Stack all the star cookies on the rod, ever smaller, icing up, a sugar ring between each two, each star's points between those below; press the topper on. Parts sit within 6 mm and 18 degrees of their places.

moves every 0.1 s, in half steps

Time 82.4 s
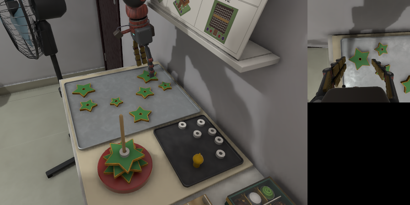C541 R497606429515599507542500409088e417492358

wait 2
R499500497
R501508498
R503518497
R505524498503500499480
R503520499
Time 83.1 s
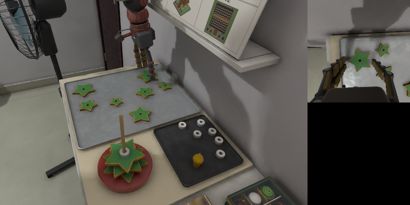C541 R498609429515599507542500409088e418495358

R501510498
R499502497500500500500
hold
hold
hold
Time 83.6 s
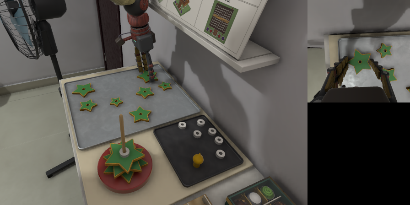C541 R499612429515598508542501409072e419496359

hold
hold
R496482494
R494466487
R493448463
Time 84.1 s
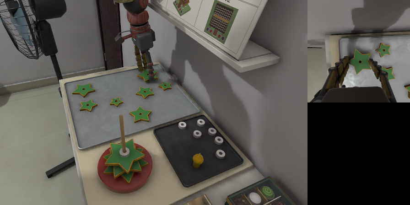C541 R498609428516598508542501409071e418494357

R490442433500502500500
R492440413500504500500
R494444403500504500500
R495448401499506502500
R494450403
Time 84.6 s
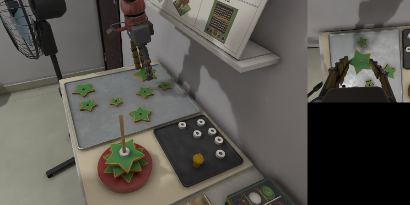C541 R496596409516598509540501408071e412475343

R494448403497504501500
R495448401497504501500
R495446401497506501500
R493446400
R493446400500504500500
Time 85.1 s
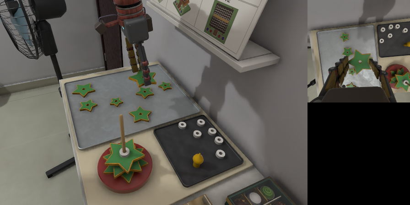C541 R495582381516598507535501406070e405461327

R495448401500504500500
R495448401499506502500
R494448403
R494448403497504501500
R495448401497504501500
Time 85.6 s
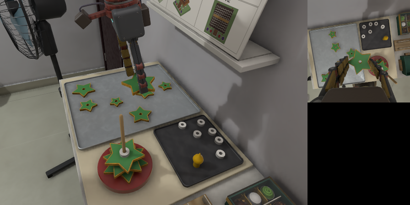C541 R493569354517598507532502405070e396451312

R495452401497506501500
R494462403
R496480419500504500500
R497494438
R498500462497502501500
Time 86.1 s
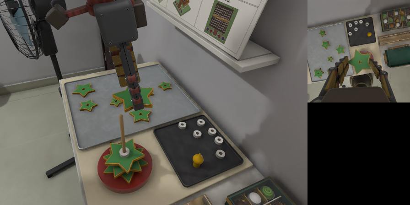C541 R492561332517598507528502404070e389446303

R500502478
R497502490
R496498494
hold
hold
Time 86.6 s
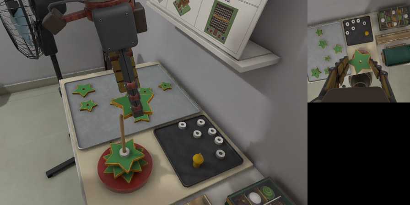C541 R492562329516598506528501404070e389446302

hold
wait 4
R498498499
hold
hold
hold
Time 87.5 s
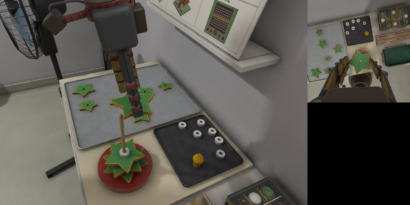C541 R492562329516599505528501404070e390446302

R490498494
R482498486
R472498478
R467498474502500501500
R474504479
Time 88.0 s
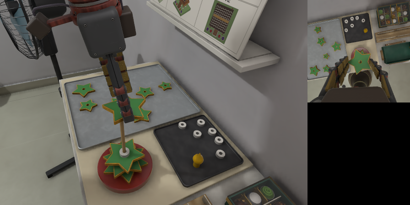C541 R487563325516599506528501404070e385445300

R486508488
R495514496
R498518499
R498526499
R496534499
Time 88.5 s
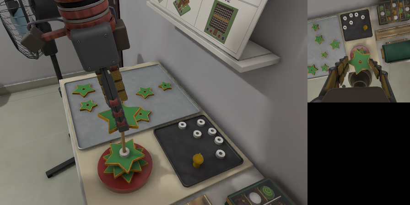C541 R486568324516599506528502404070e386446300

R496550499
R496566499
R496578499
R497580497
R497568497
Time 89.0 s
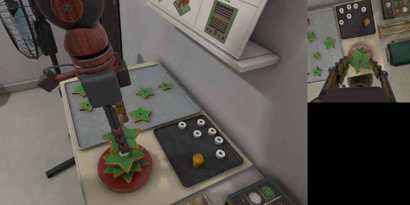C541 R486586324516599506528502404070e395451302

R496552499500500500514
R496532499
R496518499
R496506499
hold
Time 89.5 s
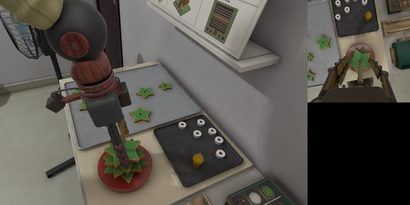C541 R485595324516599506528502404073e400455303

R501496498
hold
hold
hold
hold
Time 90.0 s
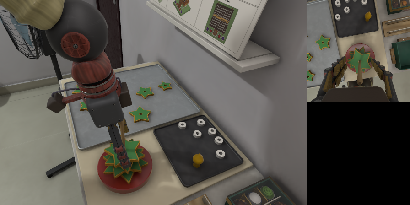C541 R486595324516599506528502404085e400455303

R500484500
R507472503
R533470509
R557478519500500500460
R578494531500500500460
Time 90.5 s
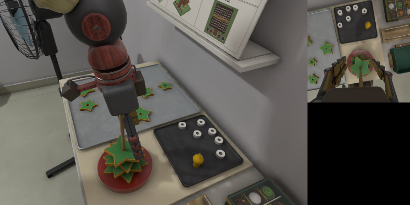C541 R494590327516599506528502404085e402455304

R587510541499500497460
R586524548500498496500
R581530550
R579532551502498494460
R579534551501498492460
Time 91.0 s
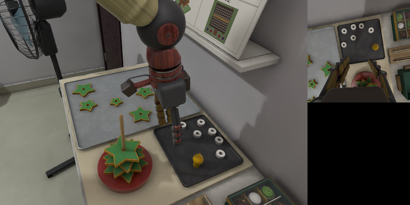C541 R518598340517598506529501404063e420469312

R579532549500498494465
R575530543
R560522533501500496500
R543514522
R525504512
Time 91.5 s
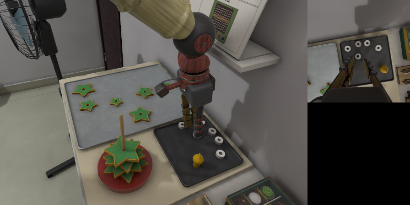C541 R535605350519598506530500404032e433484318

R513500505
R506498502
R504498501
hold
hold
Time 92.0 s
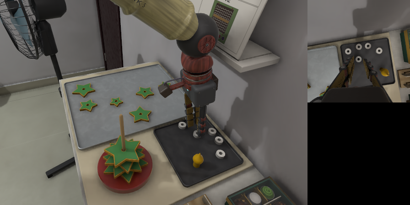C541 R536606351520598506530500404032e434486319

hold
R499502497
R500510500
R502520501
R504524501500500500486
R502518501
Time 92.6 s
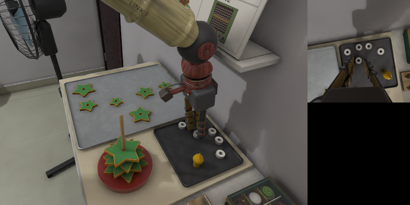C541 R537609351520598506530500404032e436489319

R502510501
R500502500
hold
R499498497
hold
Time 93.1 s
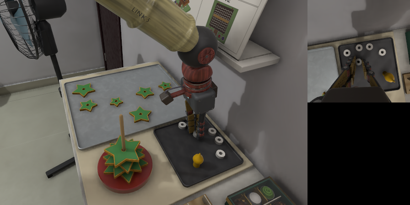C541 R538612351520598506530500404021e437491320

hold
R498498499501500498497
hold
hold
R494484498
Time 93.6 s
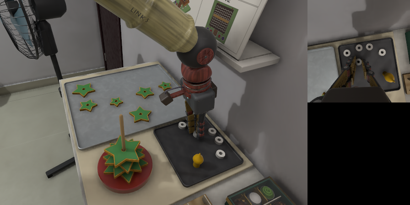C541 R537612351520598506530500404020e436490319

R485468494
R466446484
R445434471
R436424466
R435422463499502502500
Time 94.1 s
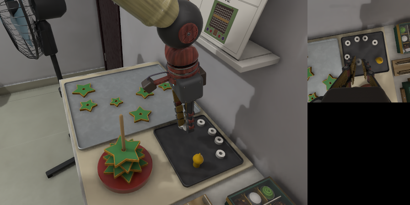C541 R527599346521598507530500404020e426476315

R437418464499504502500
R437418464499504502500
R436418461501504503500
R436418461501504503500
R436418461499504504500
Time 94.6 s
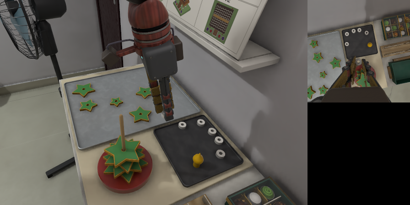C541 R509575335521598506526501403020e407458308

R436420461499504504500
R434426460499504502500
R434438460499504502500
R441464465499504502500
R453488472
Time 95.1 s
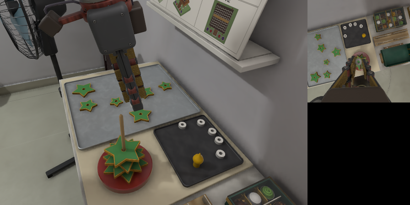C541 R492561326521598506523501403020e388446301

R469500481
R483500489
R490500494
hold
hold
R496496499
